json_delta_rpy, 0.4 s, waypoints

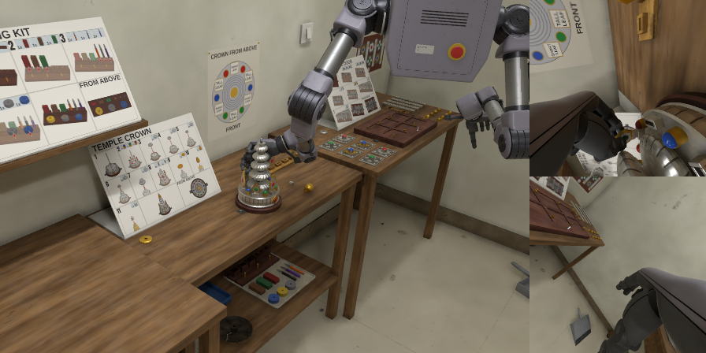R 308 -283 188, 12 -38 -92, 92 -30 25, 96, tips 15 -12 123, 26 105 124, 5 106 125, -16 106 122, -40 102 103. L -13 547 101, -70 50 -51, -62 -78 8, 0, tips 14 -38 124, 21 -53 125, 5 -52 125, -12 -42 56, -28 -39 51. Base. Camera -1585 289 888, 89 11 -45, 15 -99 5

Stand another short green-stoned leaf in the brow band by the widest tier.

{"right": {"position": {"x": -0.3, "y": -0.4, "z": 0.0}, "thumb": {"thumb_x": 0.0, "thumb_y": 0.1, "thumb_z": 0.0}}, "left": {"position": {"x": -1.0, "y": -0.7, "z": -1.8}, "rotation": {"roll": 0.0, "pitch": -0.2, "yaw": 0.1}, "thumb": {"thumb_x": 1.2, "thumb_y": -9.0, "thumb_z": -3.1}, "index": {"index_x": 0.0, "index_y": 4.1, "index_z": -1.0}, "middle": {"middle_x": 0.0, "middle_y": 4.8, "middle_z": -3.2}, "ring": {"ring_x": 0.1, "ring_y": 0.0, "ring_z": -0.1}, "little": {"little_x": 0.2, "little_y": -0.1, "little_z": -0.1}}}
